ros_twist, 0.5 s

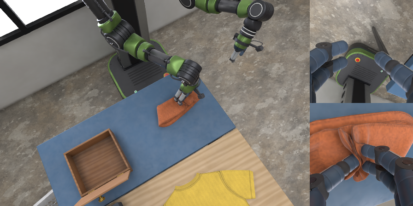R 574 -15 849, 10 -42 -90, 21 -88 43, 0, tips 0 -10 146, 12 8 148, -12 7 146. L 532 303 913, 0 0 -100, 40 -92 0, 34, tips 0 26 146, 12 -25 146, -12 -25 146. Base. Camera 912 -256 1882, -35 12 -93, 47 88 -7

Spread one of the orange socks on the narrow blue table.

right_twist: {linear: {x: 0.002, y: 0.005, z: -0.006}, angular: {x: -0.01, y: 0.00, z: 0.00}}
right_gripper: {position: 0.000}
right_thumb: {thumb_x: 0.000, thumb_y: -0.002, thumb_z: 0.000}
right_index: {index_x: 0.000, index_y: 0.000, index_z: 0.000}
right_middle: {middle_x: 0.000, middle_y: 0.002, middle_z: -0.001}
left_twist: {linear: {x: 0.000, y: 0.000, z: 0.000}, angular: {x: 0.00, y: 0.00, z: 0.00}}
left_gripper: {position: 0.034}
left_thumb: {thumb_x: 0.000, thumb_y: 0.000, thumb_z: 0.000}
left_index: {index_x: 0.000, index_y: 0.000, index_z: 0.000}
left_middle: {middle_x: 0.000, middle_y: 0.000, middle_z: 0.000}
cmd_vel: {linear: {x: 0.000, y: 0.000}, angular: {z: 0.000}}
